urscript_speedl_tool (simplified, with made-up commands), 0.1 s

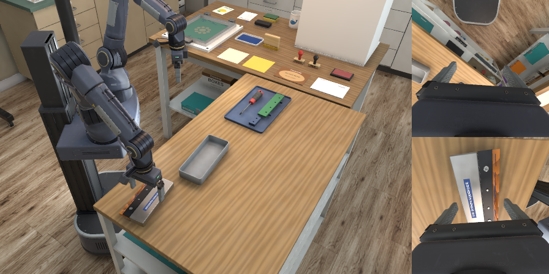R -199 943 780, 0 100 1, -88 -1 47, 109. L -117 807 1346, 0 100 0, -5 0 100, 110. Camera 996, 0 66 75, 100 -1 0

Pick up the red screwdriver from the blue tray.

right: speedl(in_tool([-0.103, 0.006, -0.147, -0.19, -0.09, 0.32]), a=5)
right: rq_move(3)
left: speedl(in_tool([0.000, 0.000, 0.000, 0.00, 0.00, 0.00]), a=5)
left: rq_move(0)
